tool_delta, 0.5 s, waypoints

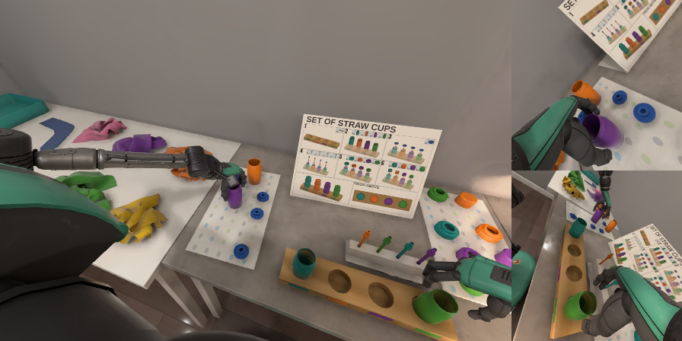R 402 487 135, 2 100 3, -64 -1 77, 65, tips 15 7 125, 24 87 126, 7 86 125, -10 40 66, -21 39 60. L -79 537 473, 0 100 0, -58 0 -81, 66, tips 15 -6 125, 24 -87 126, 7 -88 125, -10 -40 67, -22 -39 60. Base. Head 28 42. Camera 615, 0 68 73, 100 1 0

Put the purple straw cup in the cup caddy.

R500500500500500500501t500500500i500501500m500500500r500500499l500500500 L500500500500500500490t500495500i500506500m500507500r500500500l500500500 B500500500
